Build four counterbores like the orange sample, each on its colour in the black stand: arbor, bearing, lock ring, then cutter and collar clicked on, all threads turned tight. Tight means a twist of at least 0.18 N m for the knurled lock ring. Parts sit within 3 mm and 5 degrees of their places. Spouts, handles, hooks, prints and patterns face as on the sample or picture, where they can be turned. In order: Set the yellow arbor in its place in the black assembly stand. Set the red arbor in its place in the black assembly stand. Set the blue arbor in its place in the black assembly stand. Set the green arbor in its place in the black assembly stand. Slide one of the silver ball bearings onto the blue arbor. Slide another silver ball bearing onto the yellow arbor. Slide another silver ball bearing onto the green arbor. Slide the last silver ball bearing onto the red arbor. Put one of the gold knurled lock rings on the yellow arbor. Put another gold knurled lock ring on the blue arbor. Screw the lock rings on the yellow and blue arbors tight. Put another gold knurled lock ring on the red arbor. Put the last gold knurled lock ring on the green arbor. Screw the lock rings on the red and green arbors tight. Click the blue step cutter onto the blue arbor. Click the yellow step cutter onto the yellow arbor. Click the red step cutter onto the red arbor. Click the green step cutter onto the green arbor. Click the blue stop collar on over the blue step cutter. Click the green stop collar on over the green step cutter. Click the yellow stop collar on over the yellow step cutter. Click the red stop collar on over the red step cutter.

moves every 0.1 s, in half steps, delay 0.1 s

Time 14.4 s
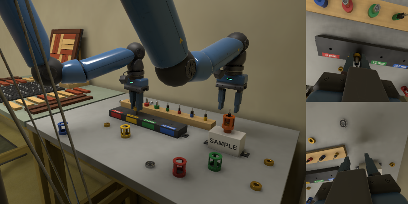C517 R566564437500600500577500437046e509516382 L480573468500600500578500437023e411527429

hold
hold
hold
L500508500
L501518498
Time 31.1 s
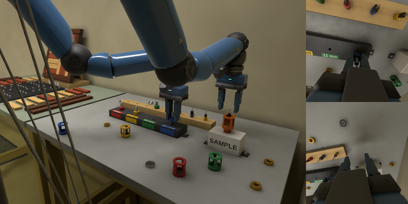C517 R566564437500600500578500437046e508516382 L515574439500600500578500437023e437517425

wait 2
L498508499
L498518499
L498518499
L500512500
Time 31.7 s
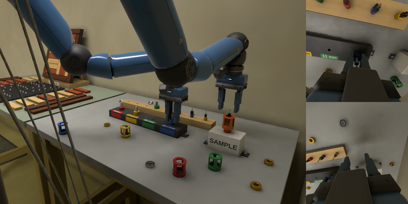C517 R566564437500600500577500437046e508516382 L515576439500600500578500437023e436517425

L500508500
L501504498500500500519
hold
L498502499
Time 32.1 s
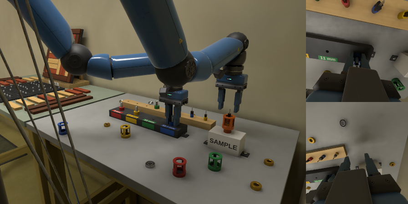C517 R565564437500600500578500437046e508516382 L515578439500600500578500437023e437517425

hold
hold
hold
L500496500
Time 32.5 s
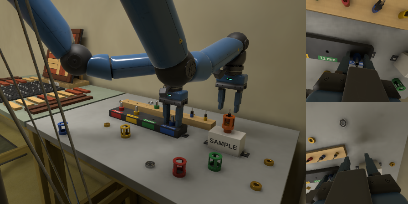C517 R566564437500600500577500437046e508516382 L515579439500600500578500437042e436517425

L500480500
L499462502
L495444517
L491434537
